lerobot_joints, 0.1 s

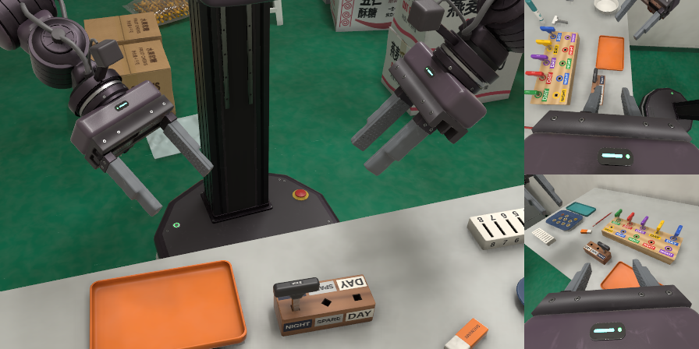R joints 17 70 -9 113 -49 -5 76, 581 -273 179, 71 46 -54, 54 -84 -1, 76. L joints 112 7 -128 52 -18 63 82, 648 -61 221, -9 -66 -74, -99 14 0, 36. Torso joints 654. Camera 1106 -354 633, -72 26 -64, 34 94 0
{"right_j1.pos": 17.4, "right_j2.pos": 69.6, "right_j3.pos": -8.6, "right_j4.pos": 112.5, "right_j5.pos": -48.8, "right_j6.pos": -4.5, "right_j7.pos": 76.4, "right_grip.pos": 69, "left_j1.pos": 111.7, "left_j2.pos": 6.9, "left_j3.pos": -128.0, "left_j4.pos": 51.7, "left_j5.pos": -18.0, "left_j6.pos": 62.9, "left_j7.pos": 81.5, "left_grip.pos": 33, "t1.pos": 653.7}

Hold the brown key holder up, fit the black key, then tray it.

{"right_j1.pos": 25.3, "right_j2.pos": 65.3, "right_j3.pos": -14.8, "right_j4.pos": 107.4, "right_j5.pos": -52.6, "right_j6.pos": -3.1, "right_j7.pos": 70.4, "right_grip.pos": 69, "left_j1.pos": 111.5, "left_j2.pos": 6.8, "left_j3.pos": -128.0, "left_j4.pos": 51.5, "left_j5.pos": -17.9, "left_j6.pos": 63.0, "left_j7.pos": 81.5, "left_grip.pos": 33, "t1.pos": 653.7}
